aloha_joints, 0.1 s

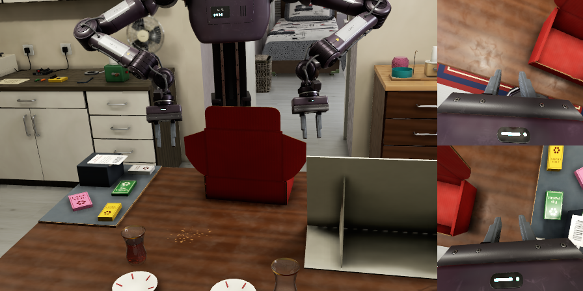R joints 11 67 -49 123 -38 -51 105, 386 -237 144, 44 0 -90, 0 -100 0, 34. L joints 30 69 -70 123 -36 -49 111, 387 233 145, 44 -1 -90, -1 -100 0, 34. Torso joints 852. Base. Camera 1788 -88 658, -93 1 -35, 3 100 -5
[0.525, 1.213, -1.224, 2.149, -0.630, -0.858, 1.939, 0.31, 0.184, 1.169, -0.850, 2.149, -0.660, -0.884, 1.829, 0.31, 0.852, 0.000, 0.000, 0.000]

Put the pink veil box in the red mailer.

[0.525, 1.212, -1.224, 2.149, -0.630, -0.858, 1.940, 0.31, 0.181, 1.187, -0.849, 2.141, -0.640, -0.858, 1.808, 0.67, 0.852, 0.000, 0.000, 0.000]
